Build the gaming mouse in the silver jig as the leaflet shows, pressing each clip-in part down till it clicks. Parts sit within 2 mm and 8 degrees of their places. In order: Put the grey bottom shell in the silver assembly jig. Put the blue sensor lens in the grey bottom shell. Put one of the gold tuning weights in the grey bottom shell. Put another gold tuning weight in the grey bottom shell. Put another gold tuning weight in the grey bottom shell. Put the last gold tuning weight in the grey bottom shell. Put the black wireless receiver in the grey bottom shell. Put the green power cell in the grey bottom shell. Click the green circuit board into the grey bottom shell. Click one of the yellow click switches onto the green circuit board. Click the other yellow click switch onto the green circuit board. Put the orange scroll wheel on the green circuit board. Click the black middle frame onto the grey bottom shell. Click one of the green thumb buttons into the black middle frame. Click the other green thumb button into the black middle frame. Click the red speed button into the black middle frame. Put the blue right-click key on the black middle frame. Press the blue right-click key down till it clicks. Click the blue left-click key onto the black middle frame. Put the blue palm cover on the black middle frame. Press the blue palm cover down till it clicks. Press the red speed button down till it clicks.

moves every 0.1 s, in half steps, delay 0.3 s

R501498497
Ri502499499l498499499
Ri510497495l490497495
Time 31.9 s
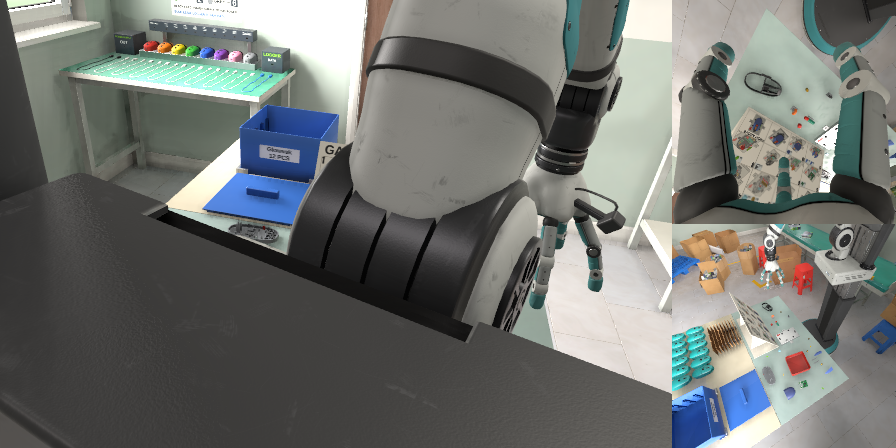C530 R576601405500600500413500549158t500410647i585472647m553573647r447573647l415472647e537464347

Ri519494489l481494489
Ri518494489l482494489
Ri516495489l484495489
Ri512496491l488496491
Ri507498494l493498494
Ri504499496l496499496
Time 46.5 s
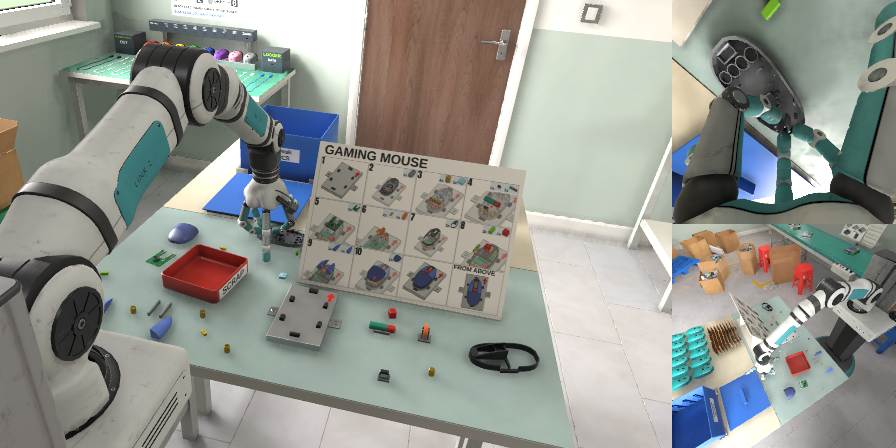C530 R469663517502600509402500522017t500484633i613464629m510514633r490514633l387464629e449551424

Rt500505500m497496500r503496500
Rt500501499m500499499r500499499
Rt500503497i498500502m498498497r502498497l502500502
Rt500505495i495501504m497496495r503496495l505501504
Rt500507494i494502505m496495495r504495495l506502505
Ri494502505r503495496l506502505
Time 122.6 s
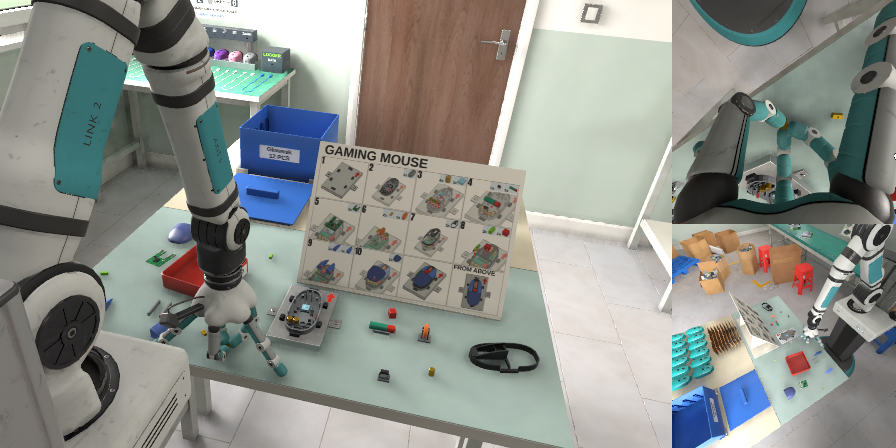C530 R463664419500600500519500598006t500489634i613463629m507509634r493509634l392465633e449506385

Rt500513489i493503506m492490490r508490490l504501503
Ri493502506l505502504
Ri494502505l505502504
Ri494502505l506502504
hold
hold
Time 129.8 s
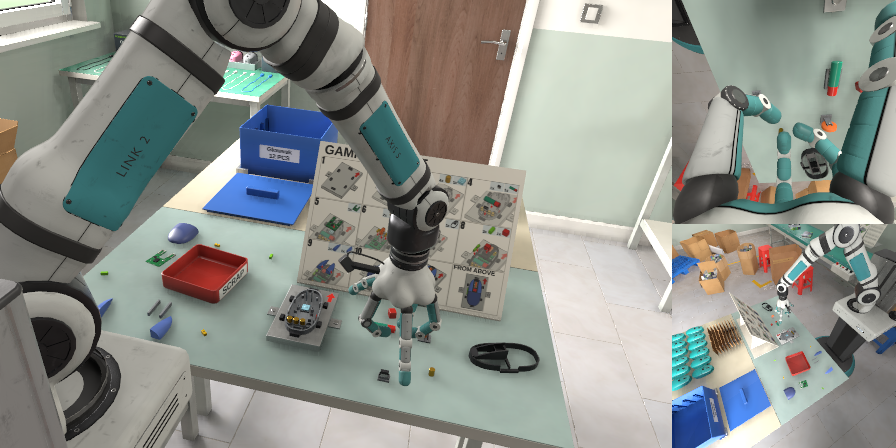C530 R541650415500600501598500520022t500481632i612464629m511515633r489515632l395466636e482517375

R508522495500506498500
hold
hold
R498498498
hold
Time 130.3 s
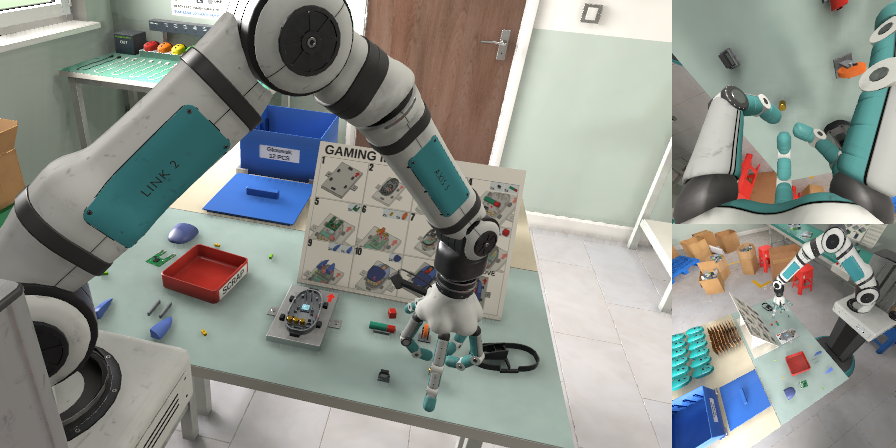C530 R553657410500600500600500500022t500481632i612464629m511515633r489515632l395466636e489523375

hold
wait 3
R496496498
hold
hold
hold
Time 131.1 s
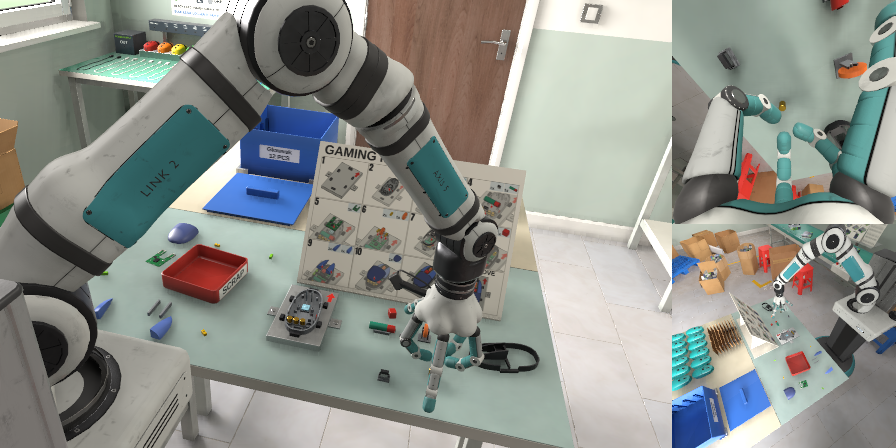C530 R553656410500600500600500500022t500481632i612464629m511515633r489515632l395466636e489523375

R498498500500528500500
R496496500500556500500
R496496498500568500500
R496496498500572500500
R496498498500570500500
R494500499500560500500
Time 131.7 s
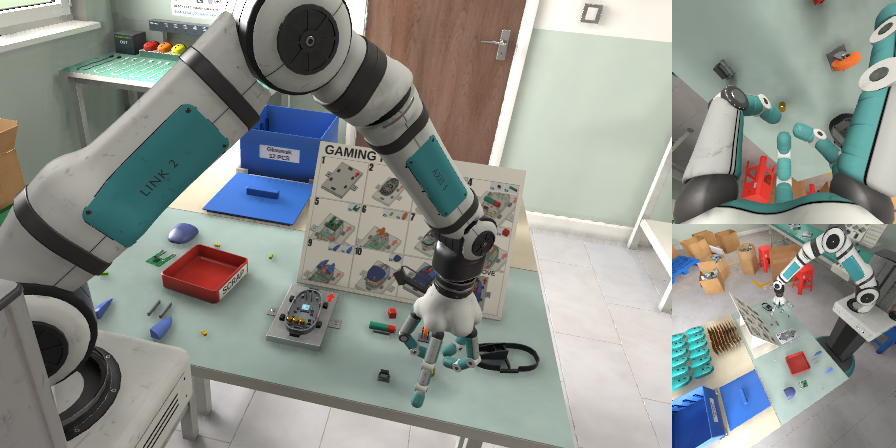C530 R552656411500600500596500473022t500481632i612464629m511515633r489515632l395466636e488522375

R496500498500536500500
hold
hold
hold
hold
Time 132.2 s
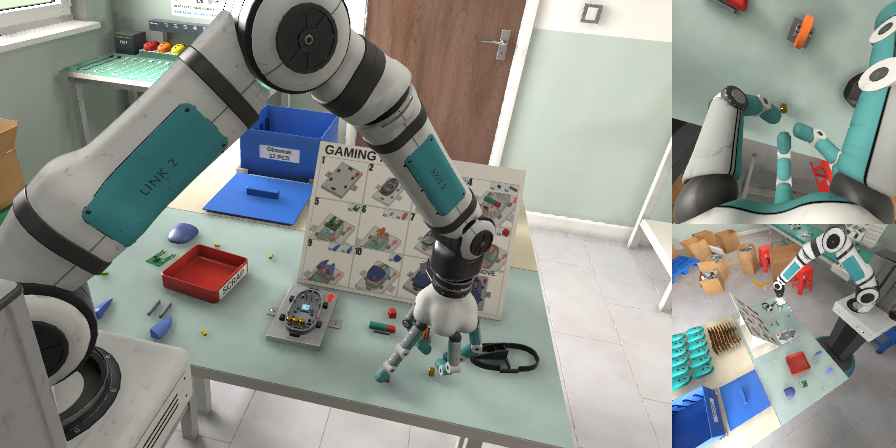C530 R552656411500600499571500429022t500481632i612464629m511515633r489515632l395466636e488522375

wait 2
R498518498
R496536500
R498536500
R498526498
R498512498
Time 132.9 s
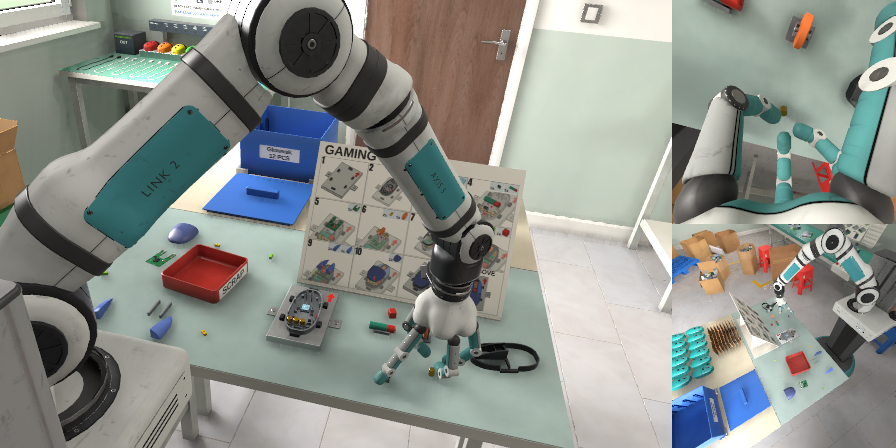C530 R552661411500600499571500430022t500481632i612464629m511515633r489515632l395466636e490525376

R498502498
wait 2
Rt500503500m498497499r502497500l492498493
Rt500505500m497496499r503496500
Rm497496500
Rt500505500m497496500r503496500
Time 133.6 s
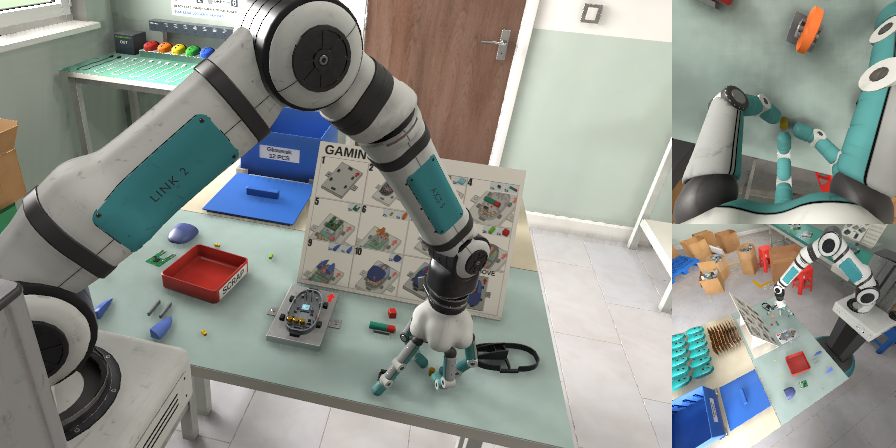C530 R552664411500600499571500430022t500481632i612464629m511515633r489515632l395466636e492527377

Rt500505500m497496500r503496500
Rt500505500m497496500r503496500
Rt500505500m497496500r503496500
Rt500502498m498498498r501498498l498499498
Rt500507493i497501503m496495493r504494493l501500500
